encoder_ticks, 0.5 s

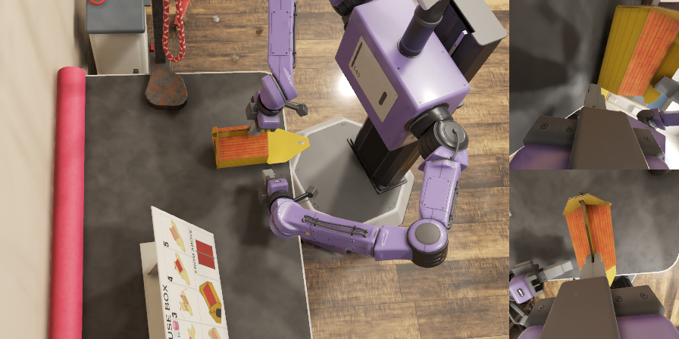R joints 138 13 58 101 -34 -80 109, 468 -12 134, 19 -5 -98, -27 -96 -1, 3. L joints 104 53 60 102 -6 -61 16, 461 86 38, -20 -81 -55, -14 -53 83, 0. Torso joints 587. Base. Camera 947 646 1654, -26 -33 -91, -90 42 10
3614,2194,2708,3193,1661,1135,3283,3,3228,2651,2733,3211,1975,1349,2228,0,587,0,0,2048

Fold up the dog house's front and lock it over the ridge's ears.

3623,2194,2713,3185,1679,1119,3280,0,3233,2704,2696,3375,1855,1467,2243,0,590,0,0,2048
